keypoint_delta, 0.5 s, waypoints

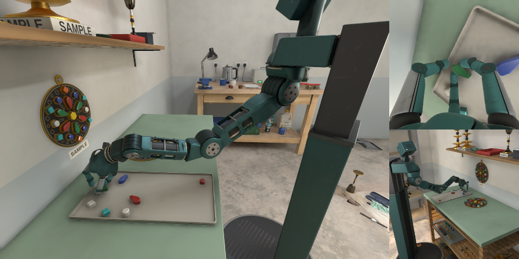R -362 452 515, -44 90 5, 89 44 -11, 26, tips 0 -20 152, 19 11 153, -19 11 153. Base. Camera 478, 0 40 92, 100 0 0

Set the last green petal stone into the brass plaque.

R502484504515508502483493506t500502498i494497497m507496496 B500500500
